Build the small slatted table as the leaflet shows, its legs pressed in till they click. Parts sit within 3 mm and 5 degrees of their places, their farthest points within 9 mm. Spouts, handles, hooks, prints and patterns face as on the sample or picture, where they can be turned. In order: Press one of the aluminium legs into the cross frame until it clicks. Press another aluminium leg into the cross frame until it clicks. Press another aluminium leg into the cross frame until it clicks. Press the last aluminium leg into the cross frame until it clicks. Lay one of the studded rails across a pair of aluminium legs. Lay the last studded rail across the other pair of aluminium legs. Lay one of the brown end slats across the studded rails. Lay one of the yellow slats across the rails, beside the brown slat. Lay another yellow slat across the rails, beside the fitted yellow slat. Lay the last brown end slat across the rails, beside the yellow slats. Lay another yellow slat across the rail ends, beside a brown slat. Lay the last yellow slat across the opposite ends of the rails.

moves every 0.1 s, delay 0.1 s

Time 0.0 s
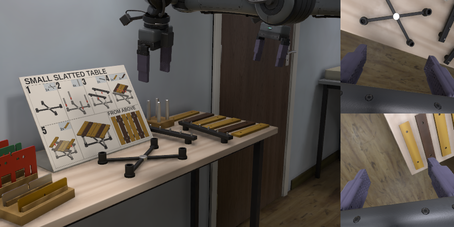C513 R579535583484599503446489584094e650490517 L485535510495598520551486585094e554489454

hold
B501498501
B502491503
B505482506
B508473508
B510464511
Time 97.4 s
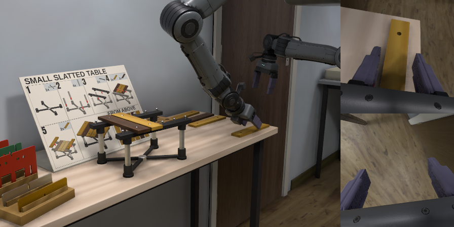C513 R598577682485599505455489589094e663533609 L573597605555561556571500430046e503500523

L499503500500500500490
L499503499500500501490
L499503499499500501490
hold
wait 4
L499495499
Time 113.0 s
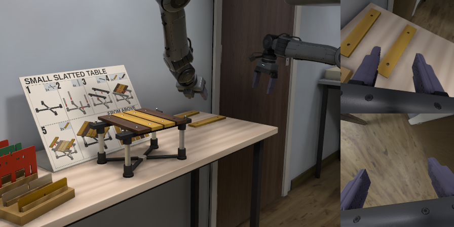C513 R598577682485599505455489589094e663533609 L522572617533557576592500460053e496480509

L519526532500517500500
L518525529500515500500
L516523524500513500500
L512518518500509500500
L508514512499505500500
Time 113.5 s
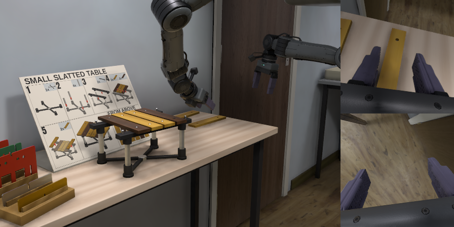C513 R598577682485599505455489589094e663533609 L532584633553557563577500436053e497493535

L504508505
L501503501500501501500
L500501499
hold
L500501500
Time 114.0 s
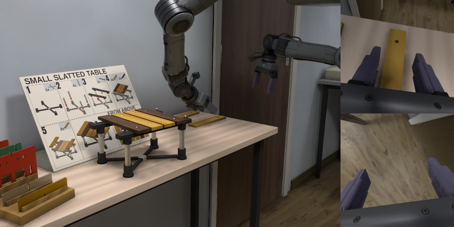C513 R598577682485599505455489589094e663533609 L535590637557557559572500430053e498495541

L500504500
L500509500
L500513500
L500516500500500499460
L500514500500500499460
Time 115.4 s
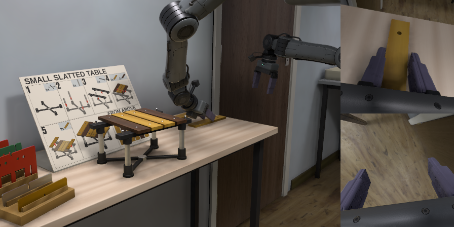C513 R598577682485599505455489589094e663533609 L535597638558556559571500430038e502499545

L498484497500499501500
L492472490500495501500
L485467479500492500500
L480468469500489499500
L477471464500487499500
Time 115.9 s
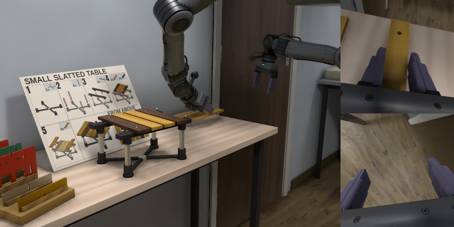C513 R598577682485599505455489589094e663533609 L531587633553557563576500435038e497493534

L474474462501486499500
L473477461501485500500
L472479459500485500500
L472480458500485499500
L471480458501485500500
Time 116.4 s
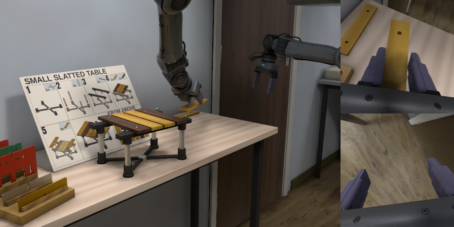C513 R598577682485599505455489589094e663533609 L518573611534557575591500458038e496478506

L471481458501485500500
L471482457500485500500
L471483457500485500500
L471484456500486500500
L471484456500486500500
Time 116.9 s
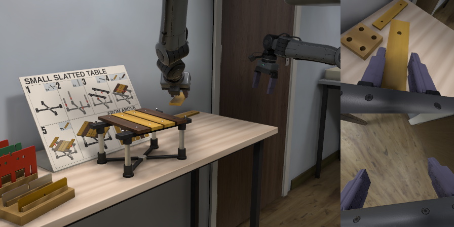C513 R598577682485599505455489589094e663533609 L502562587511557582599500486038e501460488

L471485456501486500500
L471487456501486500500
L470488454500486500500e511478488
L469489454500485500500e511482489
L469491454501485500500
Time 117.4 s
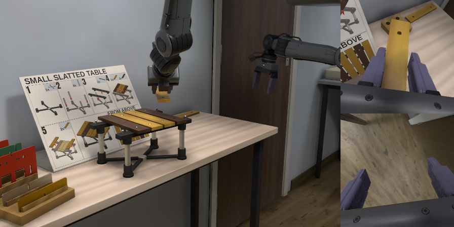C513 R598577682485599505455489589094e663533609 L486554562489557582599500513038e507444479

L469494454500485500500
L470496453500485500500
L469497453500485500500
L469500452500485500500
L470502453500485500500
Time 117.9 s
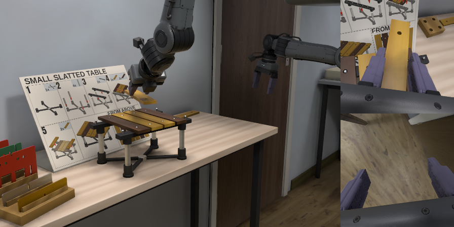C513 R598577682485599505455489589094e663532609 L469551536467556576591499541038e511438477

L472505456500485500500
L474508460500486500500
L478513465500488501500
L483518472500491501500
L489520483500494500500
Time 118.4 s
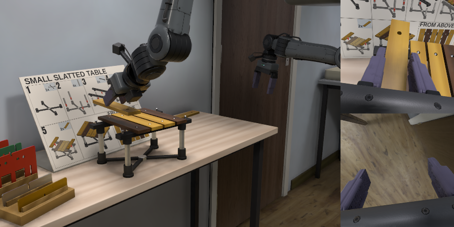C513 R598577682485599505455489589094e663532609 L454554512448556565578499563038e509444477

L495518493
L498511498
hold
hold
hold
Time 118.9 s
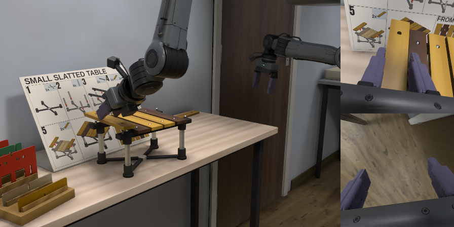C513 R598577682485599505455489589094e663532609 L451561507445556562574499567038e507452480

L500505500499500501500
L500509500498500501510
L500511500
L500509500
L500505500
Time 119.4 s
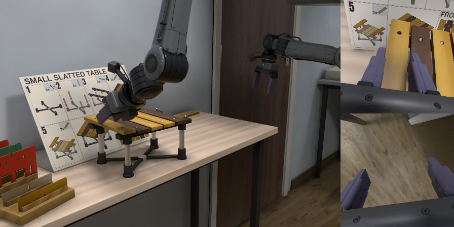C513 R598577682485599505455489589094e663532609 L451565507444557561574501567038e506455481

L500502500
hold
hold
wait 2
L501491501
L502482503
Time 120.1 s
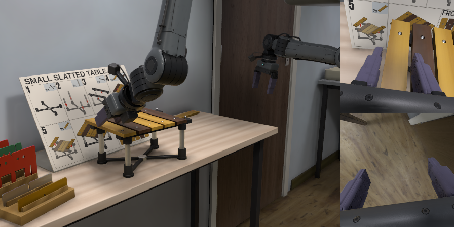C513 R598577682485599505455489589094e663532609 L451566507444557561574501567048e506457482

L505475514500503500500
L510474528500507500505e512469487
L515479540500510500500
L519487548500512499500
L521494552500514499500
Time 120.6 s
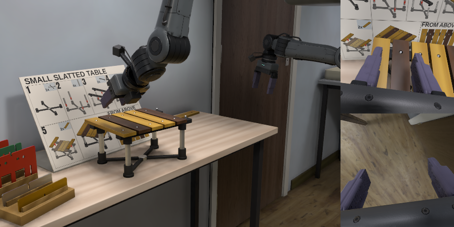C513 R598577682485599505455489589094e663532609 L454555516448557564578501562048e510443476

L521498553501514500500
L521501553500513500500
L522503553500513500500
L522504553500513500500
L521506552500513499500
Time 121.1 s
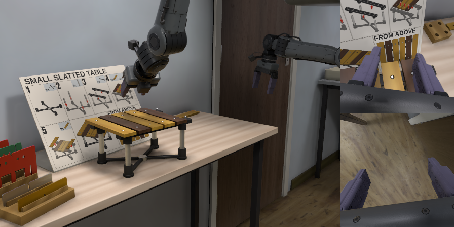C513 R598577682485599505455489589094e663532609 L467553548468557576592501538053e509443478

L521507552500513499500
L521508552500512500500
L521509551500512500500
L521510551500512500500
L520511551500512500500
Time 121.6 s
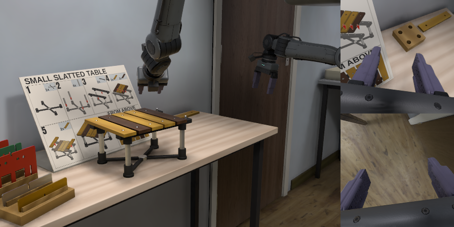C513 R598577682485599505455489589094e663532609 L478558577487557581599501515053e504453484

L521512550500512500500
L521512550500512500500
L520513550499512500500
L520513550499512500500e488526536
L520513550500511500500e489524539
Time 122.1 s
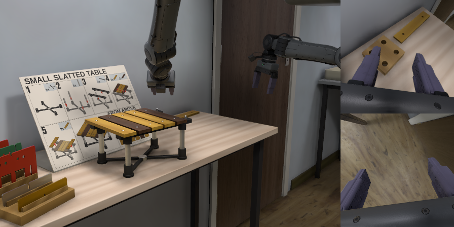C513 R598577682485599505455489589094e663532609 L489564605507557582600501492053e497469497

L520515549500512500500
L521516548499512499500
L520516549499512500500
L519517549500513500500
L518520547500515500500
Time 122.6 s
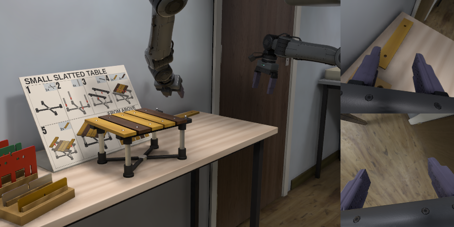C513 R598577682485599505455489589094e663533609 L500573633525557578595500469053e493483521

L516522545500516500500
L512525539500516500500
L509526531499514500500
L506522521499510501500
L504516513500505501500
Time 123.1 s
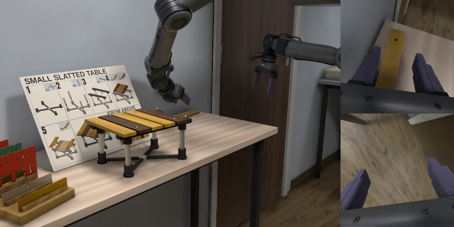C513 R598577682485599505455489589094e663533609 L508585656547557567582499443053e499493555

L502510505
hold
L499500500500500500500
hold
hold
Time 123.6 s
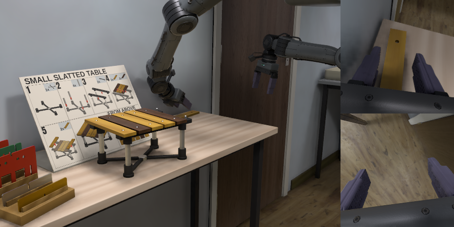C513 R598577682485599505455489589094e663533609 L509590659550557565579500439053e503495563

L500505499
L500510499
L500514500
L500515501500500500460
L500514501500500500460
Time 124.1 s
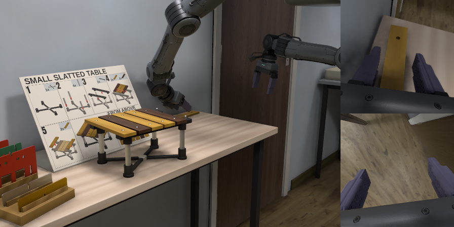C513 R598577682485599505455489589094e663533609 L509593659550557565579500439053e506498566

L501511500500500500460
L500506500
hold
L500500500500500500460
hold
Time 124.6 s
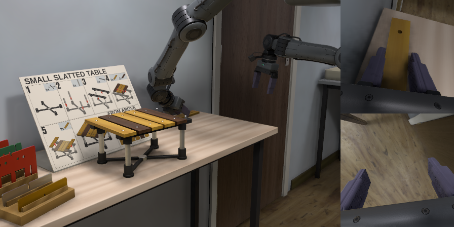C513 R598577682485599505455489589094e663533609 L509598660551557565579500439038e510501569

hold
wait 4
L499492500
L499483498499499500500
L497473489499495500500
L496467478500491500500e470484443
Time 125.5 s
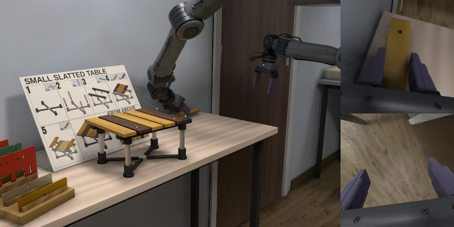C513 R599577682485599505455489589094e663533609 L509595659550557565579500439038e506498566

L495465467501488500500
L496467461501485500500
L495468458501483499500
L495470456501482499500
L495473455501482499500
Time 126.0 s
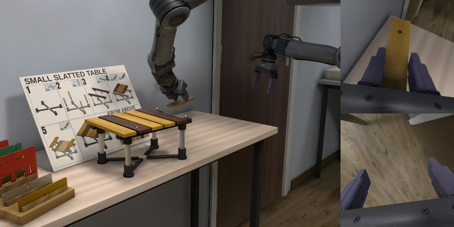C513 R598577682485599505455489589094e663532609 L506577641531558575592500462038e495489530

L495475454500483499500
L494476453500483500500
L493477452501483500500
L494479451501483500500
L494481450500483500500
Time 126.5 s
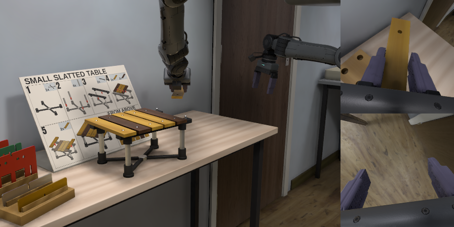C513 R598577682485599505455489589094e663532609 L502563615504558582600500495038e497474500

L493484449500483500500
L492486448501483500500
L492489447501483500500
L492492446500483500500
L492496445500482500500
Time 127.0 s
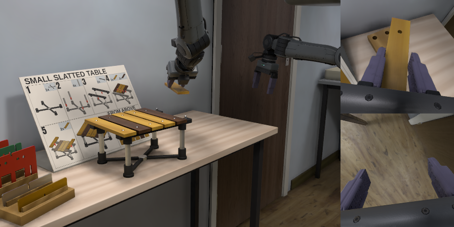C513 R598577682485599505455489589094e663532609 L499554586477557579596500527038e503456484

L492499445501482500500
L492502448501482500500
L493505450500483501500
L494511457500486501500
L495517465500488500500
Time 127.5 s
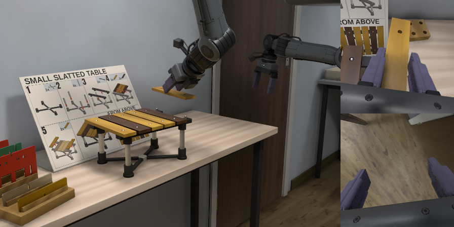C513 R598577682485599505455489589094e663532609 L495553556453557567582500558038e506449481

L497520478500492500500
L499519490
L500512497500499500500
hold
hold
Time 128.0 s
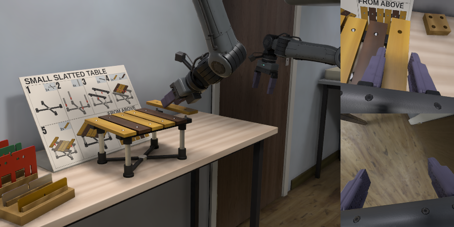C513 R598577682485599505455489589094e663532609 L494562546445557561574500567038e506458482

hold
L499503501
L499507501499500500510
L500509501
L500508501
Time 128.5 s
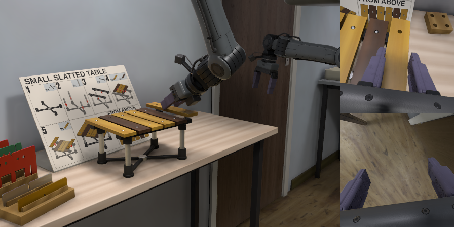C513 R598577682485599505455489589094e663532609 L494564546445557561574500567038e506459482

L500504500
hold
hold
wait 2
L500494500
L501485500500500500540
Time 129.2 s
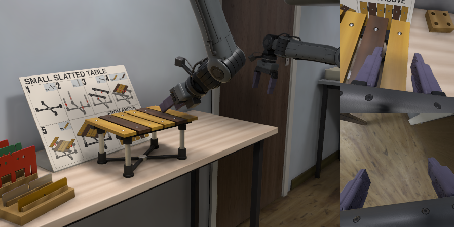C513 R598577682485599505455489589094e663532609 L494566546445557561574500567048e506461482

L504474496500500500540
L508465492500500500540
L512462487500500500540
L515465486501501500540e506468494
L512474489501501501535
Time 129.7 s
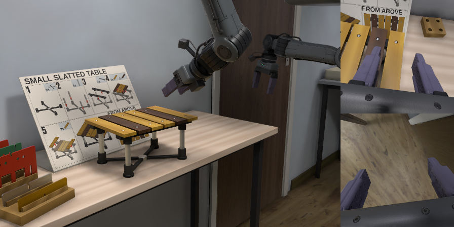C513 R598577682485599505455489589094e663532609 L497551543445558560574501567059e507447480

L508484493
L504493497500500500500
L501498499
hold
hold
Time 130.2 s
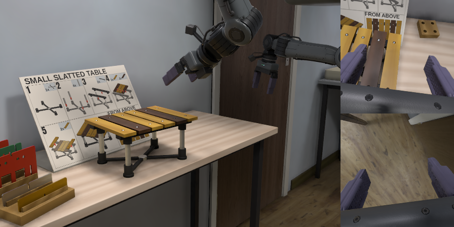C513 R598577682485599505455489589094e663532609 L501543539445557561574501567094e508440479

hold
hold
hold
hold
hold
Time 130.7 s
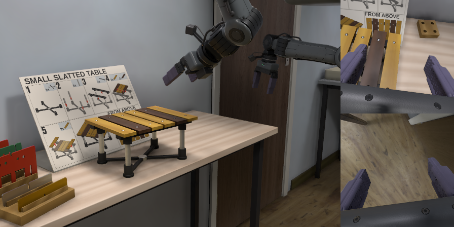C513 R598577682485599505455489589094e663532609 L501543539445557561574501567094e508440479

hold
hold
hold
hold
hold
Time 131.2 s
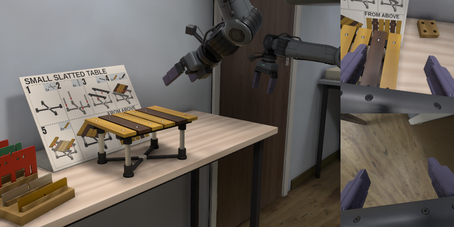C513 R598577682485599505455489589094e663532609 L501543539445557561574501567094e508440479

done
